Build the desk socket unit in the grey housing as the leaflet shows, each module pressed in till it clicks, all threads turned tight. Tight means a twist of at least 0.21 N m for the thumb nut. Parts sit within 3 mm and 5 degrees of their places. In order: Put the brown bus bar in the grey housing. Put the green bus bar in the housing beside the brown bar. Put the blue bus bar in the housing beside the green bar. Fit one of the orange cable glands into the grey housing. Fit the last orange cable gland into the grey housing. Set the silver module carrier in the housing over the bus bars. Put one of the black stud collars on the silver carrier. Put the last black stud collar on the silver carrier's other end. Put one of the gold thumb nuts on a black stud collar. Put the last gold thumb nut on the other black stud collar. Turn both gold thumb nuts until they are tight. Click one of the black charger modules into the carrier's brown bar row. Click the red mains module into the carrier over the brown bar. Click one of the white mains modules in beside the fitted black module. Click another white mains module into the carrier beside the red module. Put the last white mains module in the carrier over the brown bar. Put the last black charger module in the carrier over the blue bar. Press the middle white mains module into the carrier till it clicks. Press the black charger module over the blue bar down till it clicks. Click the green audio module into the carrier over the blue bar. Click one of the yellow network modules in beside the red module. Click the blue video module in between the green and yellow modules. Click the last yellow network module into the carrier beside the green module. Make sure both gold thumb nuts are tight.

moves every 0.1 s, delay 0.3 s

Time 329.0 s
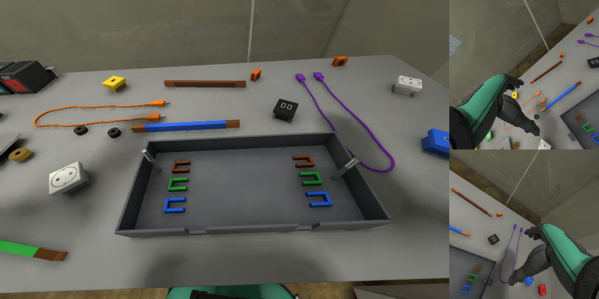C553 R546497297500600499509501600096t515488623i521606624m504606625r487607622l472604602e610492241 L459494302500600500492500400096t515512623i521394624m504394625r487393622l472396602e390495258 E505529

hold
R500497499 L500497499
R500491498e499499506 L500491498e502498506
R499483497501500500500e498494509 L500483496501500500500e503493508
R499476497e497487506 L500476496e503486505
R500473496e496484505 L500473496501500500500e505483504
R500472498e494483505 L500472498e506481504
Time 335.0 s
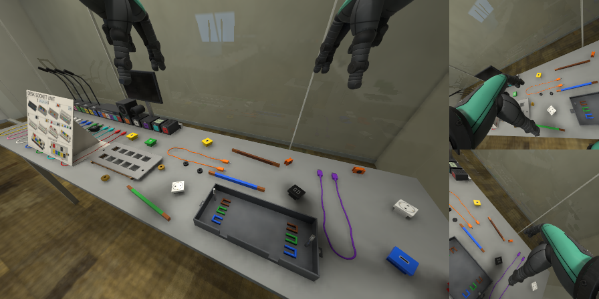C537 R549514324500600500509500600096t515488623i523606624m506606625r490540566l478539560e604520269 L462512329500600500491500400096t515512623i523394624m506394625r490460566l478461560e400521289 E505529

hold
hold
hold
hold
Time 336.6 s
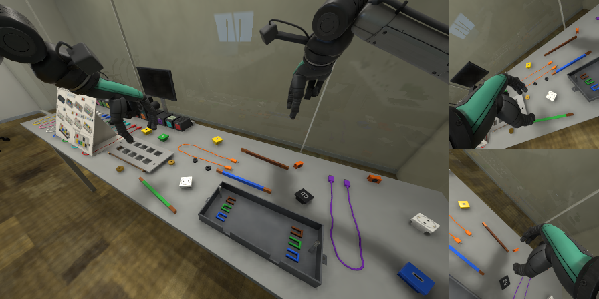C538 R546545353499600499534501594050t515514624i524578626m506580625r490540566l478539560e600525276 L444550334500600499455499411050t515486624i524423626m506420625r490460566l478461560e379537263 E505529

R497557542501510500500t500503500i500497500m500495500 L486567504501508500500t500497500i500504500m500505500
R497559538501509500500t500503500m500496500 L490566502501506500500t500497500m500503500
R497560533501508500500t500504499i500496499m500497499r500500499l501500499 L494563501500504500500t500495499i499504499m500504499
R497561526502507500500t502522493i498489496m500490496r500500497l501500498 L497551501t502477493i498511496m500510496r500500497l501499498
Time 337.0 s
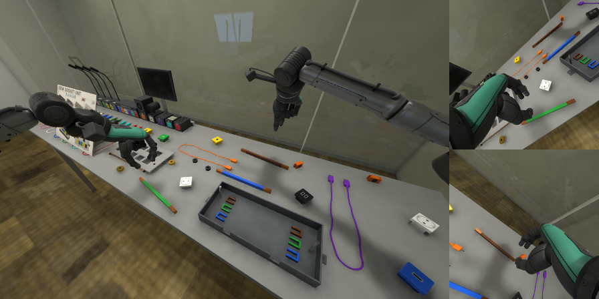C537 R545567371499600499548502588027t515525624i524566626m506569625r490540566l478539560e589533284 L437578337500600499442499419027t515475624i524434626m506432625r490460566l478461560e374538250 E505529

R498561520502505500500t500503499i500499499m500498499r500500499l501500500 L499537500t500497500i500501500m500501500r500500499l501500500
R499551512501503500500t501512496i499495498m500493498r500500499l500500499 L500519499501500500500t499504501i501496501
R499537505t499490503i501507502m500505502r500500501l500500501 Lt499511503r500500501l500500501
R499520500t499492503r500500501 Lr500500501
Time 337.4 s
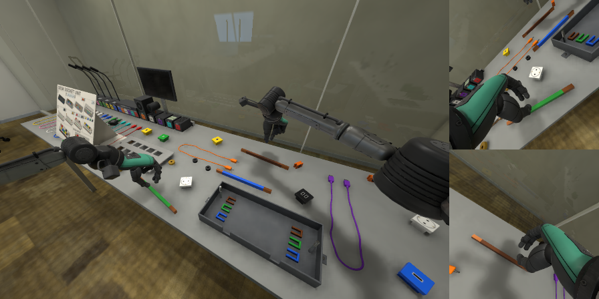C537 R544592384499600499557501582007t516538621i523558623m506561623r490540565l479539559e576543289 L434601337500600499438499422006t516462621i522442623m506439623r490460565l479461559e374541249 E505529

hold
R500500500
hold
R499501500 L500501501
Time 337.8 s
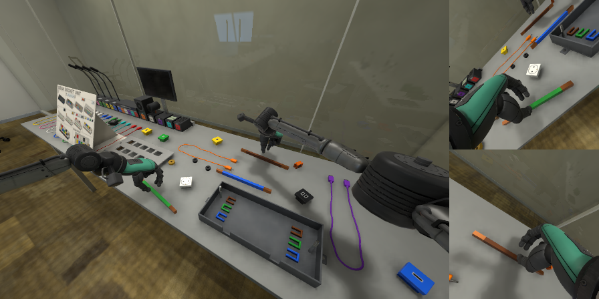C537 R544605386499600500558501581019t515531624i524564625m506564625r490540566l479539559e570550290 L434605337500600500438500422020t515471624i524436625m506436625r490460566l479461559e374542249 E505529

R497509498500501499500 L499510501
R495518496 L498519501500500499500
R496520497 L498521501
R499517499 L499517501
R501512500e498502500 L500512500
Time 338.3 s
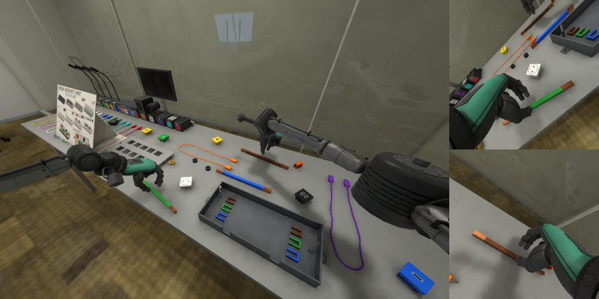C537 R543606386499600500559500581022t515529625i524565625m506565625r490540566l479539560e570551290 L434606338500600500438500422021t515471624i524435625m506436625r490460566l479461559e374543250 E505529

R501509500t500504500i500498500m500498500 L500508499t500497500i500503500m500502500
R500503500t500506500i500496500m500496500 L500505499t500495500i500505500m500505500
R499502499t500506500i500496500m500496500 Li500505500
Rt500506500i500496500m500496500 Lt500496500i500505500m500505500
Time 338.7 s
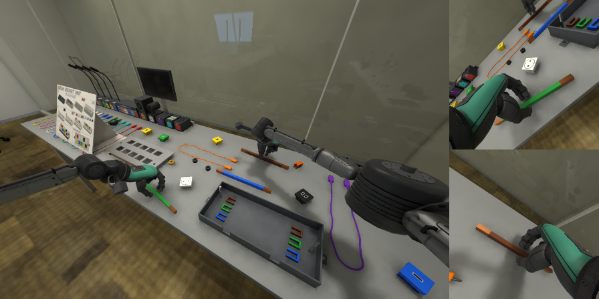C537 R542614385500600500559500581022t515529625i524565625m506565625r490540566l479539560e568553289 L433614338501600500438500422021t515471624i524435625m506436625r490460566l479461559e375545251 E505529

R500500500t500505500i500496500m500496500 Lt500496500i500505500m500505500
Rt500505500i500495500m500501500 Lt500496500i500505500m500505500
Rt500502500i500499500m501500500 L500500500t500501500i500502500m501500500
Rt503523490i498489496m500489495r500500499l500500499 Lt502477490i497511495m500510494r500500498l500500499
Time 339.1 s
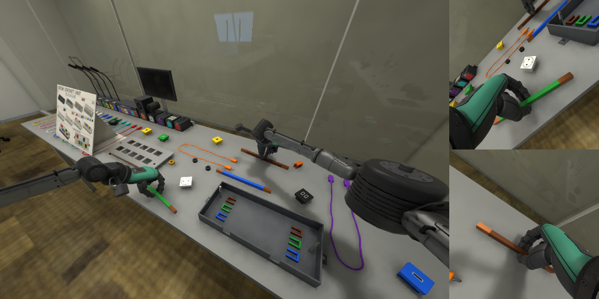C537 R542615385500600500559500581011t515535625i524561625m506561625r490540566l479539560e568553289 L433615338501600500438500422011t515466624i524441625m506441625r490460566l479461559e375545251 E505529

R500498500t507543473i496478489m499478488r500500497l500500497 L500499500t506456474i495521489m499520487r500500497l500500497
R500491500t510553455i494469482m497471481l501500497 L500491500t510446458i494529482m497527481
R500482500t511551458r500500497 L500482500t510448459r500500497l501499497
R501479499i500474485m500474483r500500497l501501497 L500477500i493530482m498528481r500500497
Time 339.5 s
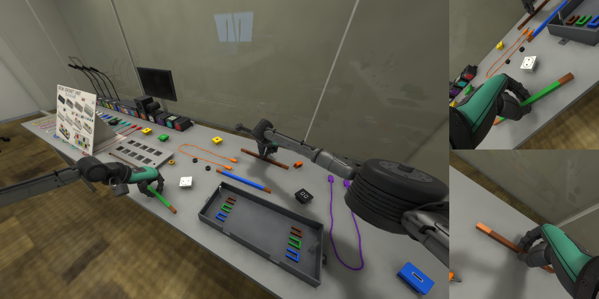C537 R542615385500600500559500581006t515539625i524559626m507560625r490540566l479539559e568553290 L433615338501600500438500422006t515465624i524444625m507444625r490460566l479461559e375545251 E505529

R501479499t509544461m498473481 L501478500t510449460r500500497l501499498
R501486499t509543462r500500497 L500486500r500500497l500500498
Rr500501497l500500498
Rt509542463l500500498 Lr500499497l500500498
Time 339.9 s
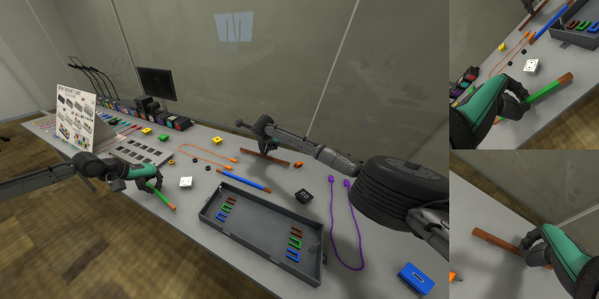C538 R542609385500600500559500581000t516547621i522555624m507558625r490540562l479539556e569551289 L433610338501600500438500422003t515462623i523444625m506444625r490460562l479460556e374544250 E505529

Rr500501498l500500498
R499498498
R496494486r500501498l500501499 Lr499499499l500499499
R493490471
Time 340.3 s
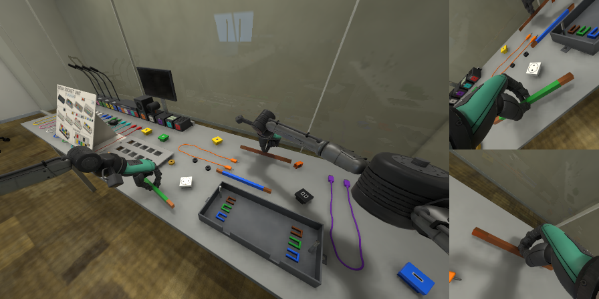C538 R542606385500600500559500581000t516548620i523555624m506558625r490540559l479540553e570550290 L433607338501600500438500422003t515462623i524444625m506444625r490460559l479460553e374543249 E505529

R490484454501500500500e539497488
R487481442r499501499l500501499e540495486 Lr500499499l500499499
R485479435e536495485
R484479433500499500500e529497486
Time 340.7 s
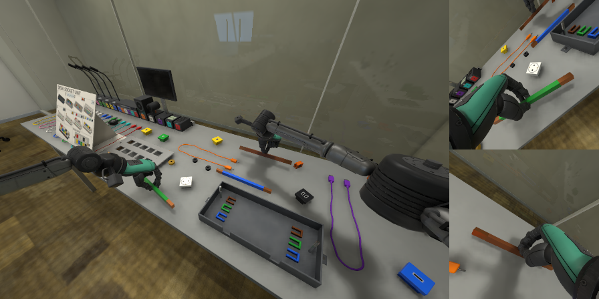C538 R541604379500600500559500581000t516548620i523555624m506558625r490541557l478541552e575551288 L433607338501600500438500422003t515462623i524444625m506444625r490459557l478459552e374543249 E505529

R484480433e524498487
R484485432e518500489
R484492432499500501500e513503491
R484499433500499501500e509499494
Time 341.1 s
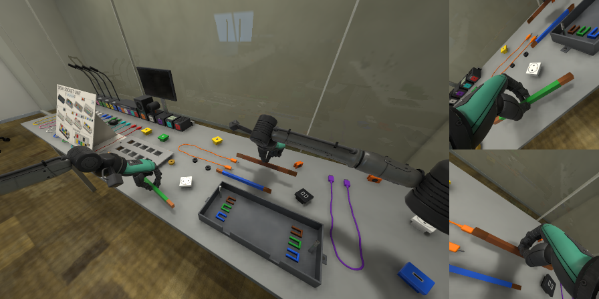C538 R535596355500600502559498581000t516549620i523555624m506558625r490542556l478542551e590549282 L433606338501600500438500422003t515462623i524444625m506444625r490458556l478458551e374543249 E505529

R486517440e505501497
R489532451e500509498
R494538470e499516497
R497533487e498514497
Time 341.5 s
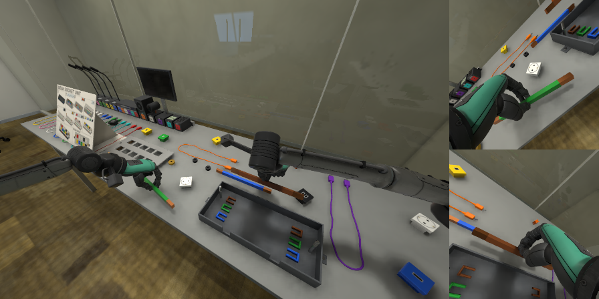C537 R529593328499600503558498582000t516549620i523555624m506558625r490542556l478542551e596549278 L433607338501600500438500422003t515462623i524444625m506444625r490458556l478458551e374543249 E505529

R499520497
hold
L500499499
hold
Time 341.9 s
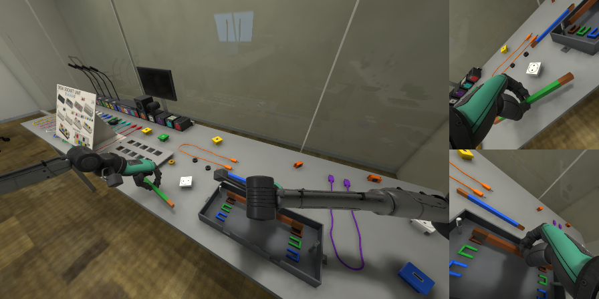C538 R526606314499600503557498582000t516549620i523555624m506559625r490542556l478542551e596554277 L433606338501600500438500422003t515462623i524444625m506444625r490458556l478458551e374543249 E505529

hold
hold
R502501500500499502500
R504503500500499504500
R505505500501499504500
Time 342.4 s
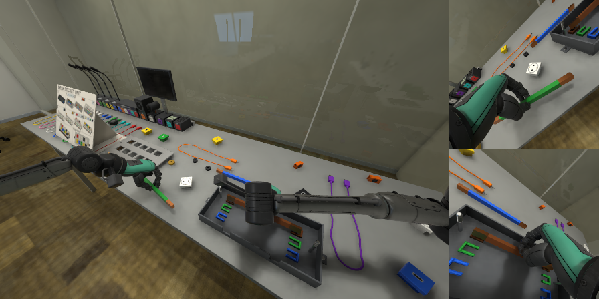C537 R526608314499600503557498582000t516549620i523555624m506559625r490542556l478542551e596555277 L433607338501600500438500422003t515462623i524444625m506444625r490458556l478458551e374543249 E505529

R504505501501498504500
R502507500503499501500
R500508498505500498500
R498509497508500495500t509539465i495475485r500501500
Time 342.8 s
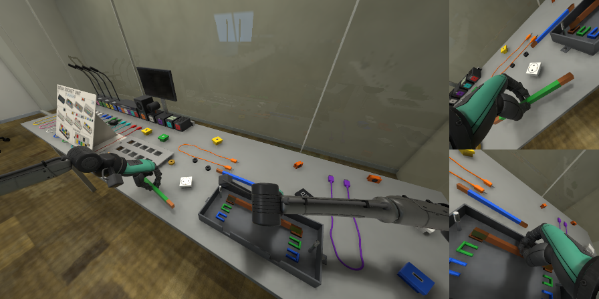C537 R527610315494600503556500583000t516549620i523555624m506558625r490542556l478542551e599555275 L433606338501600500438500422003t515462623i524444625m506444625r490458556l478458551e374543249 E505529

R498509497509500493500
R499509497507500495500t509537468m498471479 Lt510450461m497529480r500499499
Rt509535470
R498507496t507528476i494476487m498473482
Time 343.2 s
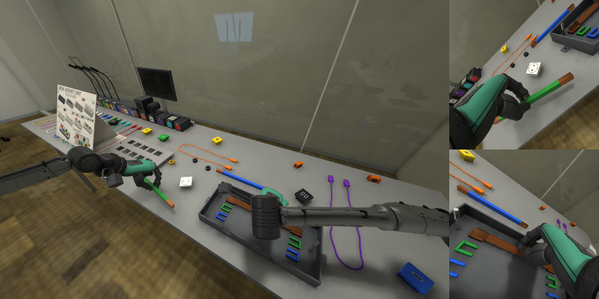C537 R527612315498599512556491582000t516553618i523555624m506560627r490543556l478542551e599557275 L433606338501600500438500422003t515462623i524444625m506444625r490458556l478458551e374543250 E505529

hold
R498504494
R498500495t507527474i494475486m498474483
R498496495
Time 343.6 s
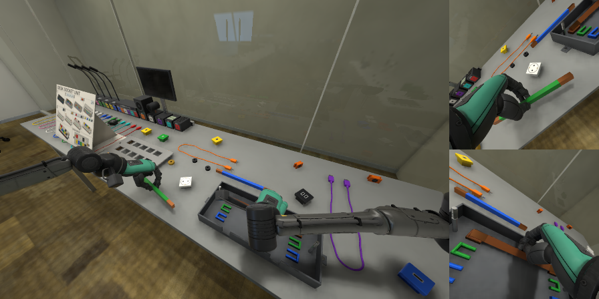C538 R527613316501598518556485581000t516563613i524552622m506555623r490543556l478542551e597558275 L433607338501600499438500422003t515462623i524444625m507444625r490457556l478458551e374543249 E505529

R497492495498499500500t507525477i494476487m498475484r500501499
R498490495t505520484i496481490m499478487r500501498l500501498
R499493496t503515489i497485492m499483490
Rt502509494i498489494m499488493r500501498
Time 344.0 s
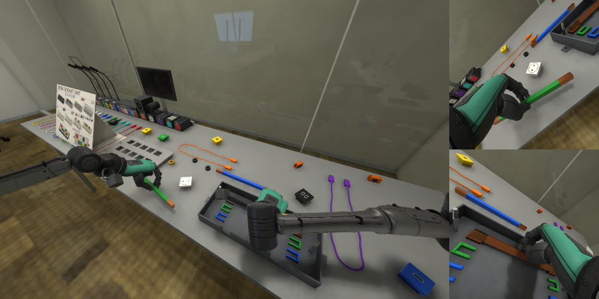C538 R527611315501599517556485582000t516563614i523552622m506554623r490543556l478542551e597557275 L433607338501600499438500422003t515462623i524444625m507444625r490457556l478458551e374543249 E505529

Rt502504498i501491496m500491495r500501498l500501498
Rt500497502i503495499m500495498
Rt496490504i500500501m498499499r500501498
Rt496480509i501506504m500502503r500496513l502496512
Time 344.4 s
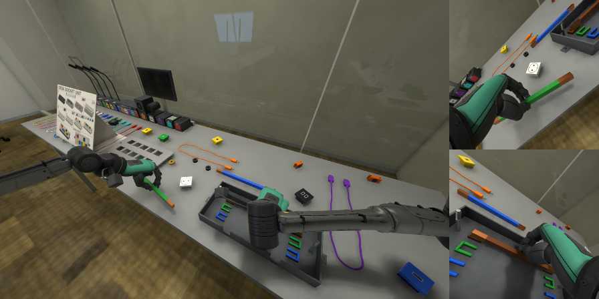C537 R527609314501599516555486582000t517562615i524552622m506552623r490544554l478543549e597557276 L433606338501600500438500422003t515462623i524444625m507444625r490457556l478458551e374543249 E505529

Rt496481508i501503503m500501502
Ri501500502m501500501l501497510
Rt496483505i500502501m500503500r500501503
Rt496486504i500501500m500502500r500501498l500500499
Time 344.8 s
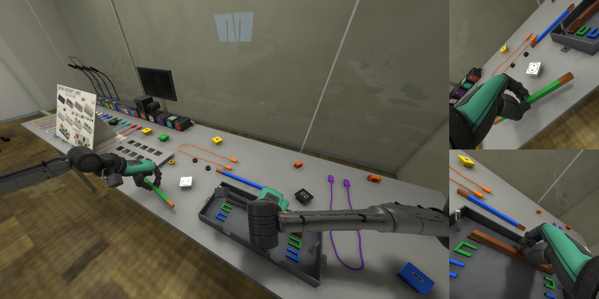C537 R527609314501599516555486582000t516557617i526554625m505552625r490541559l479540553e597557276 L433606338501600500438500422003t515462623i524444625m507444625r490457556l478458551e374543249 E505529

Ri500501500r500500497l500500497
Rr500500497
Ri499499499r500500497l500501498
Rt500515493i497489495m500491495r500501498
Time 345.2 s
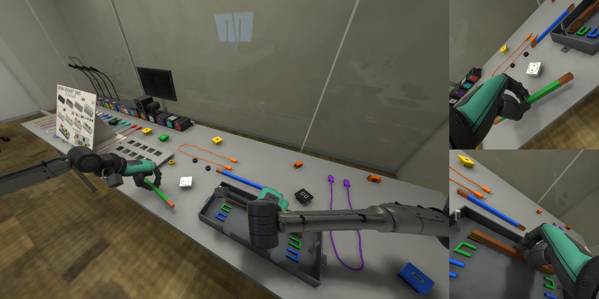C537 R527609314501599516555486582000t516550620i527555626m505552624r490541564l479539559e597557276 L433606338501600500438500422003t515462623i524444625m507444625r490457556l478458551e374543249 E505529

Rt505535477i494479489m499480487r500501498l500501498
Rt509545461i492474484m498473480r500501498l500501498
Rt509541464m498474481r500500497l501501498
Rt510542463i496475484r500501497l501501498
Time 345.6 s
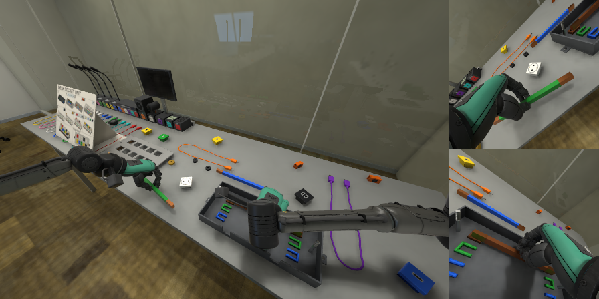C537 R527609314501599516555486582000t514549620i526550624m505552624r490541561l478540556e597557276 L433606338501600500438500422003t515462623i524444625m507444625r490457556l478458551e374543249 E505529

Ri495477485l500501498
Rt509540464i496478486m497475483r499501498l500500498
R500500499497499500500t506534471i497482489m498479486r499501497l500500498
R499500499489497501500t504529477i498485492m497482489l500501498
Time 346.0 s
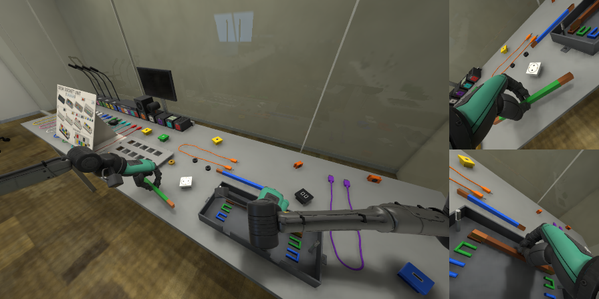C537 R527609314501599516555486582000t515552619i522548623m506552623r490542558l479541553e597557276 L433606338501600500438500422003t515462623i524444625m507444625r490457556l478458551e374543249 E505529

R498500499484495502500t503523483i498488495m497485493r500501498l500501498
R499501498489496502500t502517488i502492498m497489495r500501498l500501498
Rt502510493i505497500m495491496r500501498l500501498
Rt502502497i506502502m497495497r500501498
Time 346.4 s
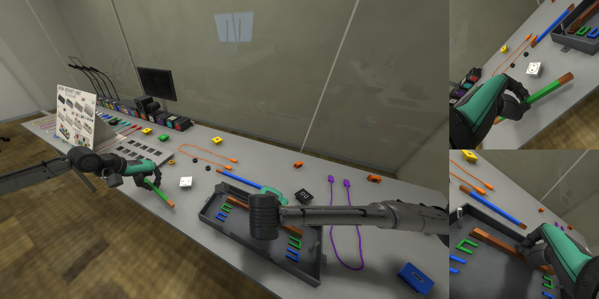C537 R527610314500600506553495585000t513551619i520548623m507553624r490543555l478542550e598556276 L433606338501600500438500422003t515462623i524444625m507444625r490457556l478458551e374543249 E505529

R500500500500500500500t500491503i504509504m504500501r500501498l499501499
Rt498487505i502509503m502504502r500500501l500499501
Rr500499504l501498503 Lt510450462i493531481m498529479
R500498500t496489504i501504501r500499503l501499502
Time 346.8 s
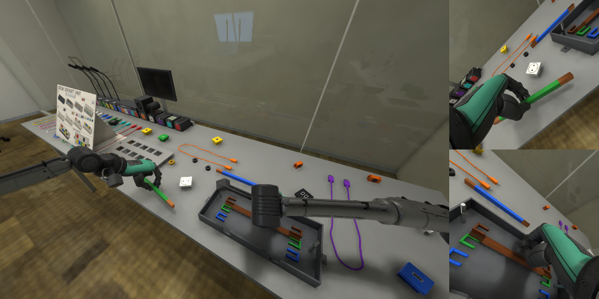C537 R526610313498600500551501586000t514554615i525547624m503551624r490544553l478543548e598556275 L433606338501600500438500422003t515462623i524444625m507444625r490457556l478458551e374543249 E505529

R500494500t496487503i501505501m501507501r500499505l501498504
R499491499502500499500t499484503i501510502m501512501r500497505l501498506
R497489494509499495500t501483502i499513500m501514500r500499506
R495489491513499492500t502488502i498511500r500499504
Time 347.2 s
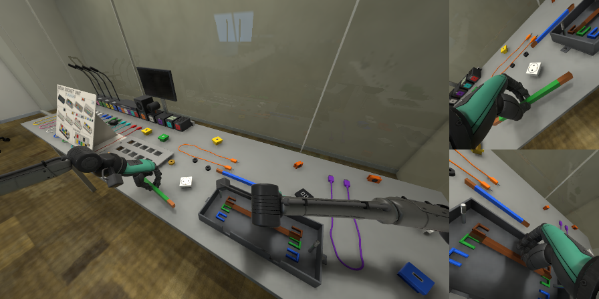C537 R526609313498600500551501586000t512543620i527555627m504554626r490542556l478542551e598556275 L433606338501600500438500422003t515462623i524444625m506444624r490457556l478458551e374543249 E505529

R495493493510499494500i498505498m501504499l500500502
Rt501499501r500500502l500500502
Rr500500502
Rt501501501i499500500r500500502l500500502
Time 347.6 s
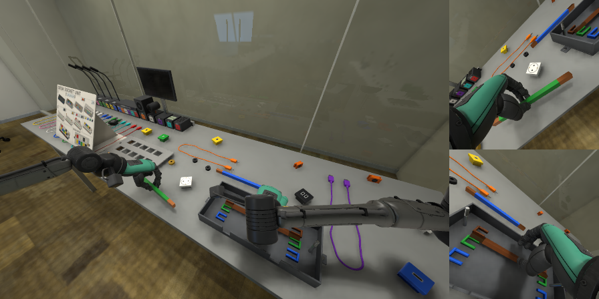C537 R525605312505599512549487586028t513526623i526568627m505569626r490541562l478540556e596555277 L433606338501600500438500422003t515462623i523444625m506444624r490457556l478458551e374543249 E505529

Rm500499500r500500502
hold
Rt501501501i499499499l501499501
hold
R500502499e500497501
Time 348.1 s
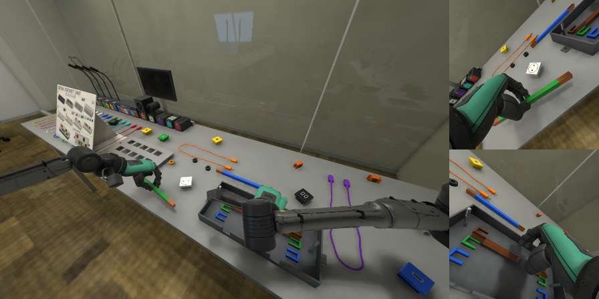C537 R525605311506599513549486586028t514526624i524568626m506568626r490540565l478540559e595555278 L433606338501600500438500422003t515462623i523444625m506444624r490457556l478458551e374543249 E505529

R500510497t501500500
R499517496500499499500
R499519497
R500516499
R500512499
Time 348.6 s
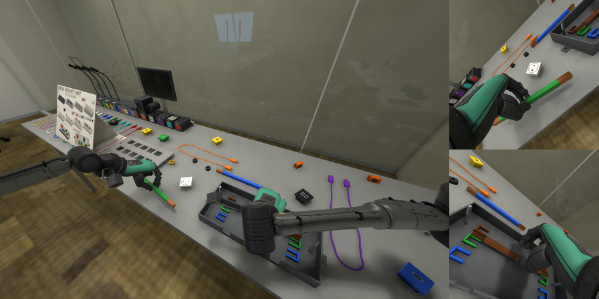C537 R525608311506599513549486586026t515526625i524567625m506568626r490540566l479539560e595555278 L433607338501600500438500422003t515462623i523444625m506444624r490457556l478458551e374543249 E505529

R500508499
R500504500
R501503500
R501503500
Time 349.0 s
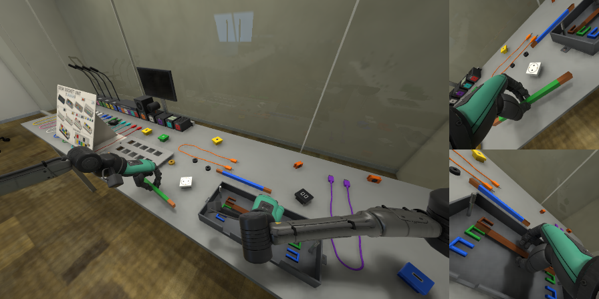C537 R525614310507599513548485586026t515526625i524567625m506568626r490540566l479539560e594558277 L433607338501600500438500422003t515462623i523444625m506444624r490457556l478458551e374543249 E505529

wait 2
R501501501
R502499502
R503499503
R503499503
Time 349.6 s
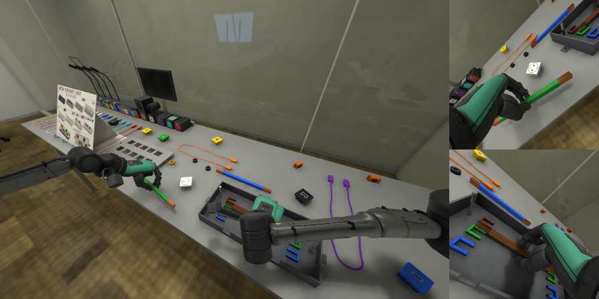C537 R524614310506599513548486586026t515527624i524567625m506568626r490540566l479539560e594559277 L433607338501600500438500422003t515462623i523444625m506444624r490457556l478458551e374543250 E505529

R502498503
R501497503
R501498502
R501498502
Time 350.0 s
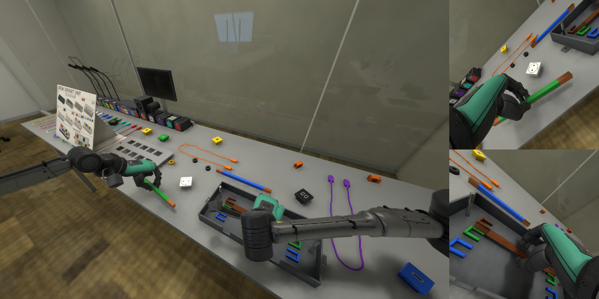C537 R525614311506599513548486586027t515526625i524567625m506568626r490540566l479539560e595558277 L433607338501600500438500422003t515462623i523444625m506444624r490457556l478458551e374543249 E505529

R501499501 Lt509450463m499528480
Rt500503499
hold
Rt500504499
